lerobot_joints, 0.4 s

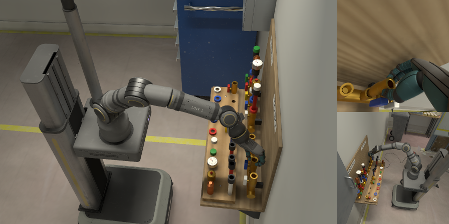R joints 33 38 31 78 -53 38 48, 633 -147 179, 4 -6 -100, 88 -48 6, 19, tips 13 24 105, 20 56 105, 6 54 105. Torso joints 453. Base. Camera 516 -925 1348, -15 64 -76, 99 15 -7
{"j1.pos": 32.7, "j2.pos": 38.3, "j3.pos": 31.0, "j4.pos": 77.9, "j5.pos": -52.7, "j6.pos": 37.5, "j7.pos": 48.4, "grip.pos": 23, "thumb_x.pos": 13.2, "thumb_y.pos": 23.5, "thumb_z.pos": 104.5, "index_x.pos": 20.3, "index_y.pos": 55.8, "index_z.pos": 105.1, "middle_x.pos": 5.5, "middle_y.pos": 54.2, "middle_z.pos": 105.2, "t1.pos": 452.5, "forward.pos": 0.0, "left.pos": 0.0, "turn_left.pos": 0.0}

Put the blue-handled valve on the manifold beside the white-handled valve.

{"j1.pos": 31.5, "j2.pos": 39.4, "j3.pos": 28.9, "j4.pos": 79.4, "j5.pos": -54.5, "j6.pos": 35.0, "j7.pos": 51.0, "grip.pos": 5, "thumb_x.pos": 13.9, "thumb_y.pos": 36.6, "thumb_z.pos": 100.7, "index_x.pos": 19.2, "index_y.pos": 49.2, "index_z.pos": 103.4, "middle_x.pos": 5.3, "middle_y.pos": 48.5, "middle_z.pos": 103.1, "t1.pos": 452.6, "forward.pos": 0.1, "left.pos": -0.2, "turn_left.pos": 0.0}
